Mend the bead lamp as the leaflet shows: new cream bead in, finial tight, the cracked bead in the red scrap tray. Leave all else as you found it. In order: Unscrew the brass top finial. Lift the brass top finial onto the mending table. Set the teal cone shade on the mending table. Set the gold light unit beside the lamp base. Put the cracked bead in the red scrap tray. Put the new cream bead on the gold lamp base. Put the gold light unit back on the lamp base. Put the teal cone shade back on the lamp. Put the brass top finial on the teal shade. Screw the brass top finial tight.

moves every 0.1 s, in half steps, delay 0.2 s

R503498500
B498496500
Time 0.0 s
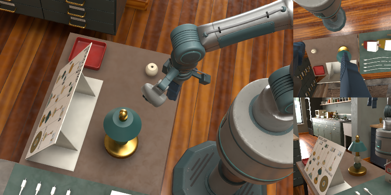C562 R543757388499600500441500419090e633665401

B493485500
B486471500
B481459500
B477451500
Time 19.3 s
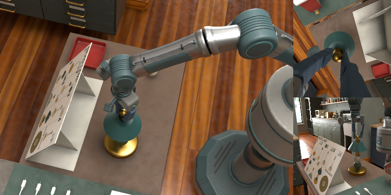C562 R506807397500600500437500577026e594707410

hold
R503498497500476500500
R502498496499446498500
R499498493499416498500
R499498490497394500500
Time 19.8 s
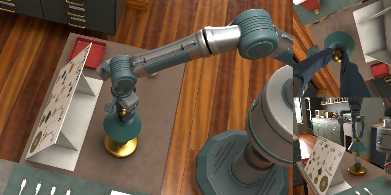C562 R506807397500600501428499570026e594708410

R502498487497382500500
R504498486497380500500
R507498486497380500500
R510498487497380500500
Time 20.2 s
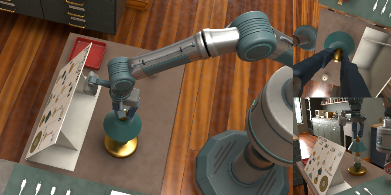C562 R505807395500600501400500500026e593709409

R514498488497380500500
R515498490497380500500
R518498493497380500500
R519498494497380500500
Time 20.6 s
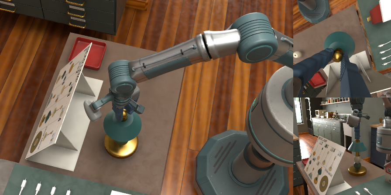C562 R506807392500600500444500417026e594708408

R520498499497382500500
R520498502497382500500
R520498504499380498500
R519498507499380498500
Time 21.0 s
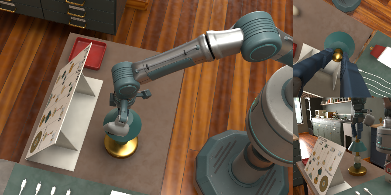C562 R508807391499600500517500401026e596705408

R516498510499382498500
R515498511499382498500
R512498514500380497500
R509498513500380497500
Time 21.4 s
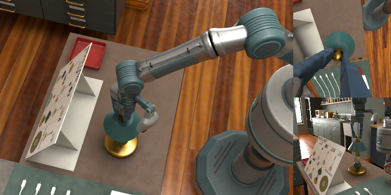C562 R511807393499600500587501450026e597703409

R505498515502380499500
R502498514500382500500
R500498513500382500500
R496498511500384500500
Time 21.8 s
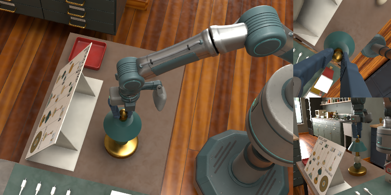C562 R511807396500600500594500535026e597703410

R497498508500404500500
R500498506501432502511
R503498503501464502500
R504498502
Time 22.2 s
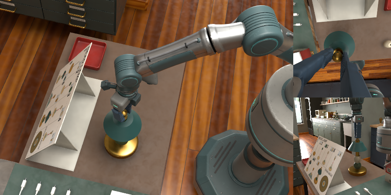C562 R509807398500600500540500591026e596705410

R504498502500498500500
R503496500500504500500
R506496500500524500500
R510496499500550500500
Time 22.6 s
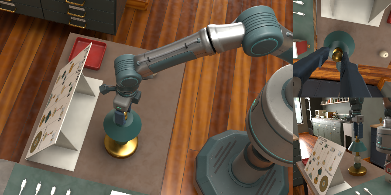C562 R509807398500600500535500594037e596705411

R513496497501582502500
R515496493501606502500
R512496487500616500500
R508498485500618500500
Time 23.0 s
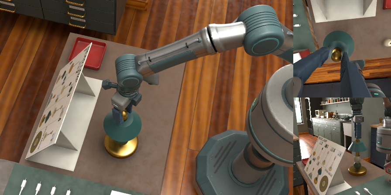C562 R511807397500600500573500569037e598703410

R505498485502618499500
R503498485502618499500
R498496486500618500500
R495496485500618500500
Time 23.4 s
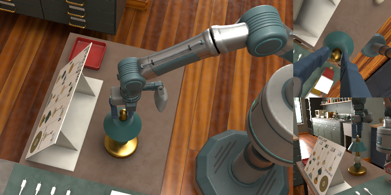C562 R512807394500600501598500478037e598703409

R492496488500618500500
R489498491500618500500
R488498495500618500500
R487496498501618502500
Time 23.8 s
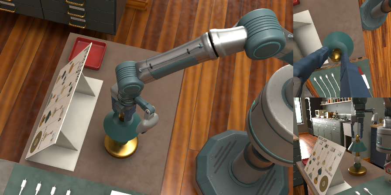C562 R510807391501600500555500417037e596705407

R488496502501618502500
R488496505501618502500
R489498509500618500500
R491498511500618500500
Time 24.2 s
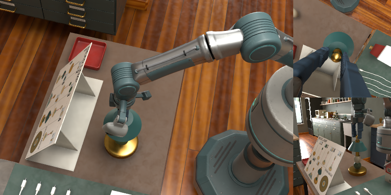C562 R507807391500600500471500404037e594708407

R493498514501618502500
R496496514503618500500
R500496516503616500500
R503496516501616502500
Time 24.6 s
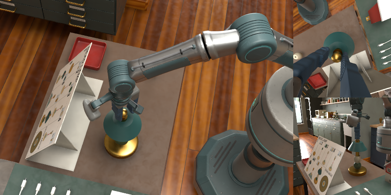C562 R505807393500600500408500460037e593709408

R507496515501618502500
R510496512500614500500
R512496508500594500500
R512498505502568499484
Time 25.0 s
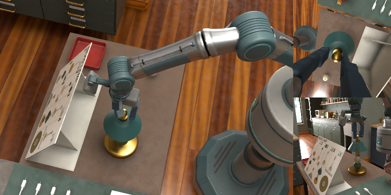C562 R505807396500600500410500544037e593708410

R510498502502536499500
R506498500500512500500
R504496499
hold
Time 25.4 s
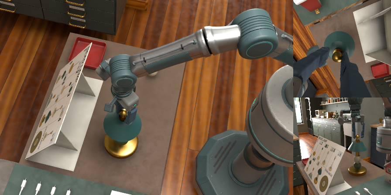C562 R506807397500600500437500577031e594707410

hold
hold
hold
R503496497500476500500
R500496494499448498500
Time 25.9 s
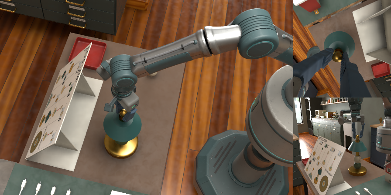C562 R506807397500600500437499577026e594707410

R499496493499416498500
R498496488498394501500
R501496486497384500500
R504496486497382500500
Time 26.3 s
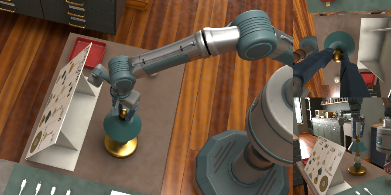C562 R505807396500600501402500522026e594708409

R508496485497380500500
R511496485497380500500
R514496488497380500500
R515496490497382500500
